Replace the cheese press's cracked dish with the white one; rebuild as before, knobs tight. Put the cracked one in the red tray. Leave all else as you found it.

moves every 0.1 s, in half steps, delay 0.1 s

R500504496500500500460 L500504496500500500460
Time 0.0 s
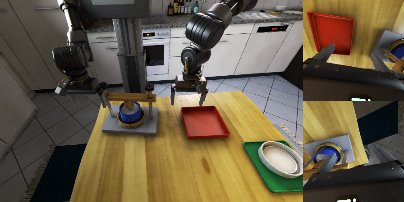C542 R430601356500600500400500507110e404572422 L533604358500600500400500508110e575511390

R492506490496500502460 L500504496500528500460
R477508481490500504460 L500504496500572500460
R461508469482500505464 L500504496500606500460
R451508464476500507500 L498504496500618500466e512478506
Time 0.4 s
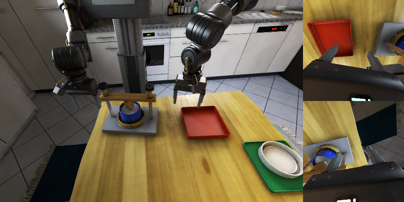C542 R427602353498600494400498507063e401573423 L533604358499600499411500546076e575510390

R442508458470500509500 L498504498500620498500
R436506456466500509500 L498504498500620498500
R434502456464498509500 L500504498500620498500
R436496460464496509500 L502502496500618500500e514472505
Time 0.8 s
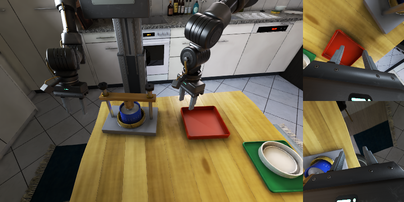C542 R415602346492596473400494508056e389575425 L533604359500600499472501596057e574508389

R437492464464496507500 L502504496500620500500
R439488468464494507500 L502504496500622500500
R443484474464492507500 L500504498500620500500
R447482478464490507500 L500504496500620498500
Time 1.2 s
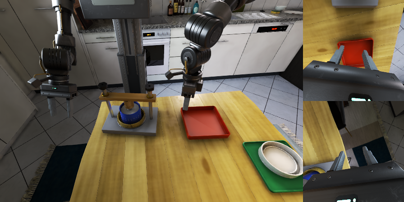C542 R404600341489587453401491506056e378577428 L533604358500600500542501591057e573505388

R451478486466488505500 L500504496500620498500e506474502
R456476494466486505500 L500502496500620498500
R460472501468484505500 L500504496500622500500
R464472509470480505500 L500504498500622500500
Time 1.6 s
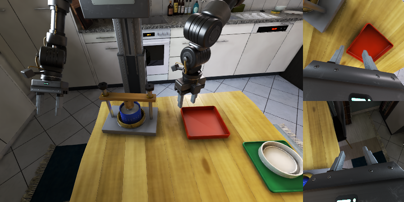C542 R394594339491572431401487499056e356575436 L533604358500600499597500522057e572501386

R471466519474476505500 L500504498500620500500e506472502
R477464531476472505500 L500504498500618500500e510478506
R486462543484468505500 L500504496500620500500e514490509
R494462554492466504500 L500504496500622500500
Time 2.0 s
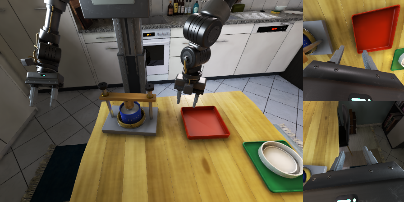C542 R390587346503560420403483484056e342573446 L533604359500600500583500445057e571499385

R504462558502466506500e433464517 L502504496500614500500
R512472556508470506500e421438467 L502504496500602498500e518494511
R514480550514476505500e419410425 L500504496500592500500
R514488548520480507500e430386395 L500504494500594500500
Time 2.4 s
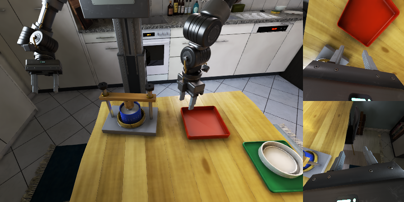C542 R392580357516562423408480465056e333567446 L533604359500600499533499406057e570499385

R512488548524482509500e451376378 L502504496500596500500e516492511
R512486544524484509500e467362373 L502504496500594500500
R511486538526486509500e477346375 L502504498500590500500
R509486532526488507500e488340394 L502504496500584498500
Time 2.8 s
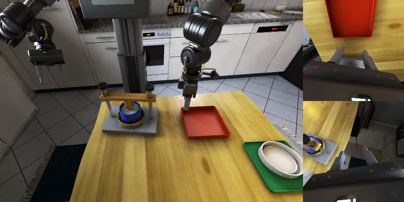C542 R396576368521574436415482450056e322539419 L533604358499600499464499407057e571498385

R511482534528488509500e504334398 L494496498500566498500
R515476539530488509500e525340407 L484482501500536500500
R516470541534490511500e541346416 L468460507502518500500
R515466539536492513500e545358430 L454442512502512500500
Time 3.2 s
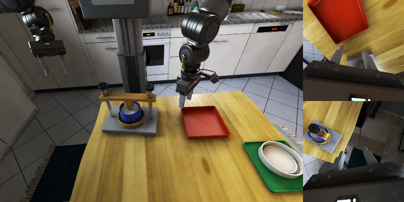C542 R399572376522584451420487442056e323517406 L531601359500600499437499422057e569496384

R513460534537494515500 L441428516500516500500
R509456530537496515500 L431422519500518500500
R505450526537498515500e547366470 L427420519500518500500
R503444522535500515500e545348482 L423422519502518498500
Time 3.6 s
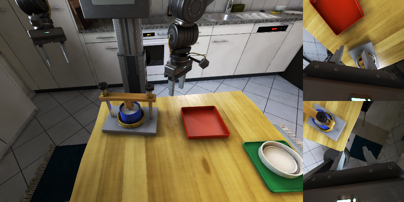C542 R401562384513596476423495437056e332490395 L517584363500600499428499431057e564485381

R499438516533504515500e544348496 L423426521502518500500
R496436512531506515500e542364506 L419428521502518500500
R494442506525506513500e537382515 L417432523500518500500
R494454502518504511500e529404517 L413434523500518500500
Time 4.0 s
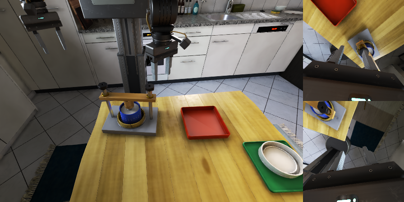C542 R400550388503600495421499439056e339466395 L502570368500600499420499440057e554474377

R494474500510504506500e519434517 L411438523502518500500e434432492
L409438523502518500500
R500500496502500500500 L407442523502518500500
L405446524502518500500
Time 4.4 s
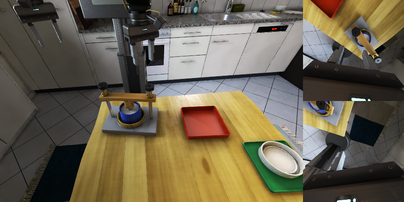C542 R399546389500600500420500441056e342459396 L487558373500600499414500449057e543466376

L407452523500518500500
L413458523500518500500
L427470519500514500500
L444480512502510500500
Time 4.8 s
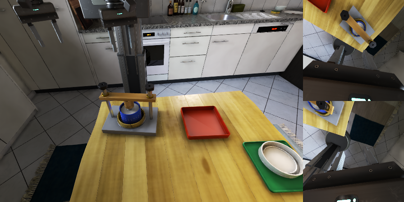C542 R399546388500600500420500440056e342459396 L469548378500600499408500460057e527458375

L466492505
hold
L498502496500500502500
hold
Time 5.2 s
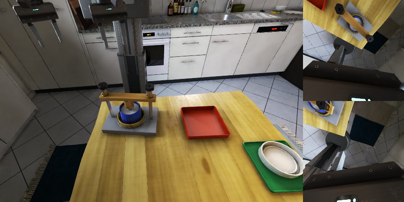C542 R399546388500600500420500440056e342459396 L463546380501600500407500463057e520456375

hold
hold
hold
R500504494 L496504494
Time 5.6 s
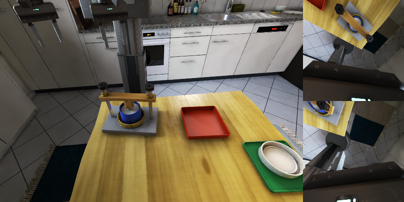C542 R399546388500600500420500440056e342459396 L463546380500600500407500463057e520456375

R500506492 L496506492
hold
hold
hold
